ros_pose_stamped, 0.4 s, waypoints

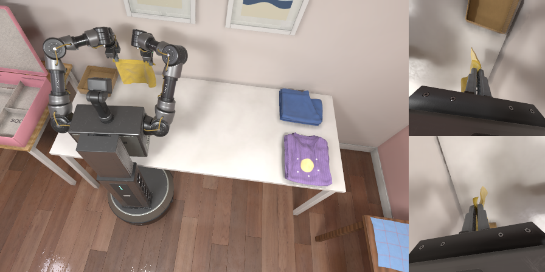R 510 -160 1147, 13 -1 -99, -99 6 -13, 6. L 528 56 1148, 14 -1 -99, 99 -6 14, 4. Base. Camera -659 -468 2344, 48 -2 -88, 2 -100 4
right_pose: {position: {x: 0.5097, y: -0.1596, z: 1.1466}, orientation: {x: -0.685, y: 0.725, z: -0.050, w: 0.045}}
right_gripper: {position: 0.0063}
left_pose: {position: {x: 0.5279, y: 0.0560, z: 1.1476}, orientation: {x: 0.725, y: 0.685, z: 0.045, w: 0.052}}
left_gripper: {position: 0.0039}
base: {forward: 0.0000, left: 0.0000, turn_left: 0.000}

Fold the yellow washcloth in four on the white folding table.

right_pose: {position: {x: 0.5101, y: -0.1610, z: 1.1460}, orientation: {x: -0.686, y: 0.725, z: -0.052, w: 0.043}}
right_gripper: {position: 0.0061}
left_pose: {position: {x: 0.5279, y: 0.0579, z: 1.1464}, orientation: {x: 0.724, y: 0.686, z: 0.047, w: 0.050}}
left_gripper: {position: 0.0000}
